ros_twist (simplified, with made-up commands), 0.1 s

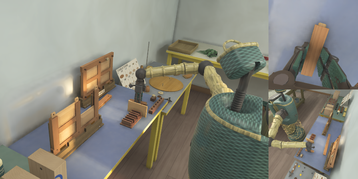R 735 -489 34, 0 0 -100, 20 -98 0, 32. Base. Camera 88 1049 995, 36 -81 -46, -89 -45 8

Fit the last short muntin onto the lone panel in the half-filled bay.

twist: {linear: {x: 0.009, y: 0.005, z: 0.101}, angular: {x: 0.05, y: -0.07, z: 0.09}}
gripper: {position: 0.019}
cmd_vel: {linear: {x: 0.000, y: 0.000}, angular: {z: 0.00}}
